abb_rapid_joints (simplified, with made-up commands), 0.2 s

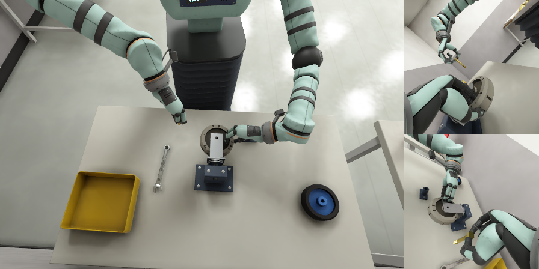R joints 114 66 -115 123 68 -42 83, 472 -127 185, 1 0 -100, 87 49 1, 3, tips 16 27 90, 16 48 91, 6 38 53. L joints 49 25 -27 70 125 -92 -45, 512 40 91, -6 -40 -91, 13 90 -41, 15, tips 12 -23 105, 18 -51 105, 3 -49 106. Torso joints 257. Base. Camera 787 -86 720, -43 4 -90, 9 100 1
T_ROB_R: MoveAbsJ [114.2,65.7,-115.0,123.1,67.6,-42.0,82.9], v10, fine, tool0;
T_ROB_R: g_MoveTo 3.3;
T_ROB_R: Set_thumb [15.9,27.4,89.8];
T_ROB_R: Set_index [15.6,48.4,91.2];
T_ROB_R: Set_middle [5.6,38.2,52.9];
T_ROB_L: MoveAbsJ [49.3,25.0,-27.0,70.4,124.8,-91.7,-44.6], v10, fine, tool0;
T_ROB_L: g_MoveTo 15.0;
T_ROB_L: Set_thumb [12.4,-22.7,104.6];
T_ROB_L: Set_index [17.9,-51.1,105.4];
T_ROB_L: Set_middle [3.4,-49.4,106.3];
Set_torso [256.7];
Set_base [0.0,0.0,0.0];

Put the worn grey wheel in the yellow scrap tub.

T_ROB_R: g_MoveTo 0.3;
T_ROB_R: Set_thumb [15.7,32.1,88.3];
T_ROB_R: Set_index [16.3,44.3,88.7];
T_ROB_L: MoveAbsJ [49.3,25.0,-27.0,70.3,124.7,-91.7,-44.6], v10, fine, tool0;
T_ROB_L: g_MoveTo 0.2;
T_ROB_L: Set_thumb [15.0,-48.0,96.1];
T_ROB_L: Set_index [16.9,-38.9,100.3];
T_ROB_L: Set_middle [3.4,-44.1,102.7];
Set_base [0.0,0.1,0.0];
